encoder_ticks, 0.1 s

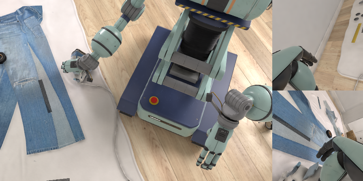R joints -13 17 12 80 -24 -70 60, 252 -540 160, -39 -13 -91, 37 -93 -3, 68, tips 15 5 125, 21 89 125, 4 89 126, -13 89 122. L joints 31 33 -42 120 19 -91 50, 510 152 474, 0 0 -100, -100 0 0, 96, tips 15 12 123, 21 -106 124, 4 -106 125, -13 -107 122. Torso joints 15. Camera 886 -38 1347, -49 -12 -87, -38 92 9
1899,2243,2186,2957,1776,1246,2733,68,15,5,125,21,89,125,4,89,126,-13,89,122,2406,2425,1567,3408,2268,1009,2611,96,15,12,123,21,-106,124,4,-106,125,-13,-107,122,15

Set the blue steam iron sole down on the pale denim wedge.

1991,2238,2138,2861,1714,1177,2718,68,15,5,125,21,89,125,4,88,126,-13,89,122,2406,2425,1567,3409,2268,1008,2611,96,15,12,123,21,-106,124,4,-106,125,-13,-107,122,15
